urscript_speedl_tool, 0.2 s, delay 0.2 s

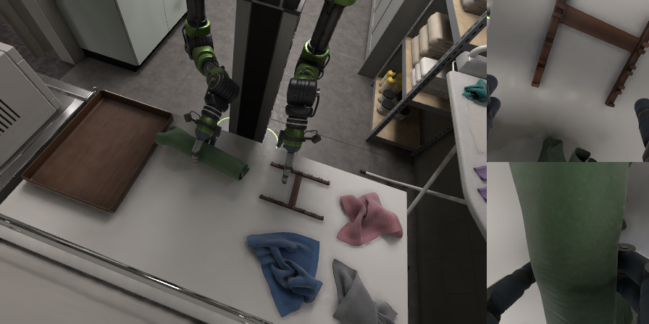R -80 707 412, -18 92 -36, 40 40 82, 43, tips 0 -28 144, 12 31 146, -12 32 147. L 198 678 388, -2 99 -15, -6 -15 -99, 126, tips 0 75 145, 12 -74 147, -12 -74 146. Base. Camera 1628, 8 87 48, 100 -9 0

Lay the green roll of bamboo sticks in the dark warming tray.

speedl(in_tool([0.019, -0.019, -0.013, 0.20, 0.06, 0.11]), a=5) # right
rq_move(255) # right
set_thumb([0.000, 0.000, 0.000]) # right
set_index([0.000, -0.005, -0.001]) # right
set_middle([0.000, -0.007, -0.002]) # right
speedl(in_tool([0.000, 0.000, 0.000, 0.00, 0.00, 0.00]), a=5) # left
rq_move(0) # left
set_thumb([0.000, 0.000, 0.000]) # left
set_index([0.000, 0.000, 0.000]) # left
set_middle([0.000, 0.000, 0.000]) # left
set_base([0.000, 0.000, 0.00])
